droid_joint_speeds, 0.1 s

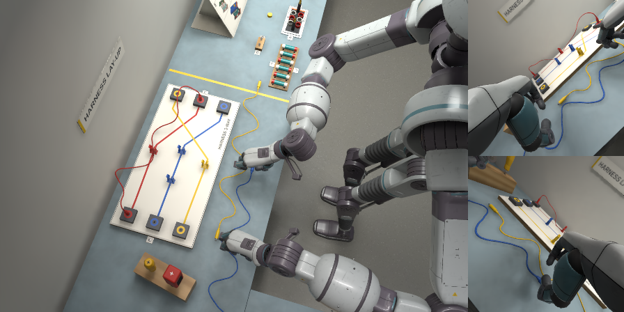R joints 52 8 -82 107 -3 -92 67, 504 229 35, 16 -6 -99, 96 26 14, 13, tips 24 35 133, 26 82 135, 9 55 93. L joints -25 55 27 119 53 -45 -1, 476 546 89, 16 8 -98, -97 20 -14, 14, tips 24 -34 133, 26 -82 135, 9 -55 93. Torso joints 545. Base. Camera 453 852 1495, 8 -41 -91, -96 -27 4

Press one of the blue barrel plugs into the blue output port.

[0.00, 0.01, -0.08, -0.10, -0.04, 0.11, 0.08, 0.89, 0.000, 0.000, 0.000, 0.000, 0.000, 0.000, 0.000, 0.000, 0.000, 0.01, 0.01, 0.01, 0.01, 0.01, 0.00, 0.00, 0.88, 0.000, 0.000, 0.000, 0.000, 0.000, 0.000, 0.000, 0.000, 0.000, -0.005, 0.000, 0.000, 0.00]
